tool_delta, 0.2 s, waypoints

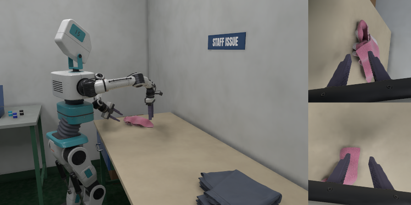R -33 548 1974, 1 100 5, -22 6 -97, 50. L -293 558 2018, 55 57 61, 38 -82 43, 45. Base. Camera 1441, 0 21 98, 100 2 0

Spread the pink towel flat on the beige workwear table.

R500499503500500500496 L500500503499499500500
